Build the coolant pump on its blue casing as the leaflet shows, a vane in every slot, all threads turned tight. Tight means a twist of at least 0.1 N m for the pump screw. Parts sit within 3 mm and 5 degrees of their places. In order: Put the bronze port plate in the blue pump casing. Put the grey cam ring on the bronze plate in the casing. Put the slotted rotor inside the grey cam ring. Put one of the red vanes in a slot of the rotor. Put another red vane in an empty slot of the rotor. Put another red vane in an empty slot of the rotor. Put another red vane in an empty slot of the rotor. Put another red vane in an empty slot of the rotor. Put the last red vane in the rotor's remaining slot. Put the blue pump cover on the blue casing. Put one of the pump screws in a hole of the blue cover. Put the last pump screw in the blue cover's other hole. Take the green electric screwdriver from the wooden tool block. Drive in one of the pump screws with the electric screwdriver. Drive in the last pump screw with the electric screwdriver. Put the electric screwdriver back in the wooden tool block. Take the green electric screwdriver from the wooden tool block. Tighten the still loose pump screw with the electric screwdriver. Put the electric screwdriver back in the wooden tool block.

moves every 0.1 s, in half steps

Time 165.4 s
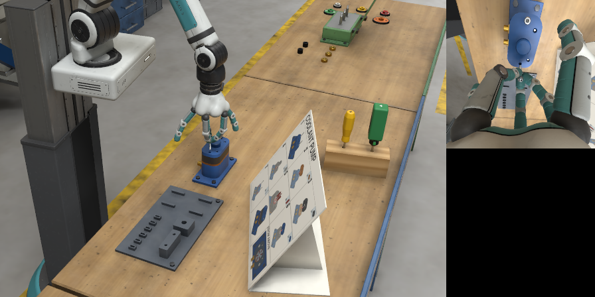C533 R499717595501600497535497406001t500491645i589471645m505506645r495506645l411471645e444574629

R496508500497500499500
R497508499m496496497
R497508499
R497508499
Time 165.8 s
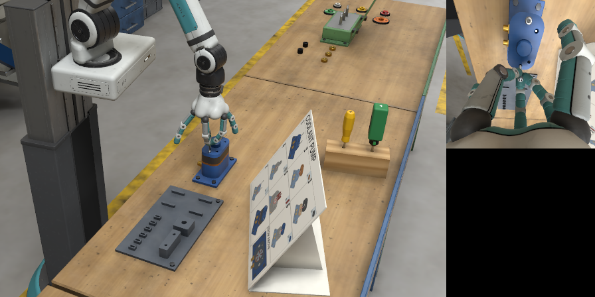C533 R498720595501600496535496406001t500491645i589471645m505506645r495506645l411471645e446575628

R497508499
R497508499
R497508499
R497510499
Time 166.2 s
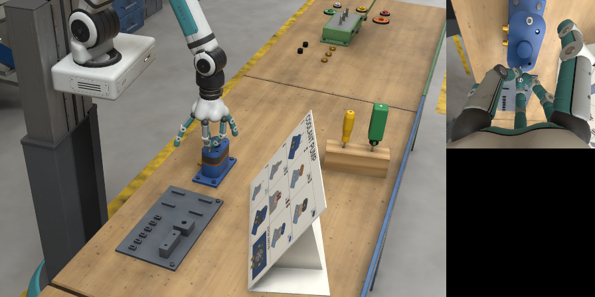C533 R498722595501600496535496406001t500491645i589471645m505506645r495506645l411471645e447576627

R498510501
R498510501
R497508499
R497508499
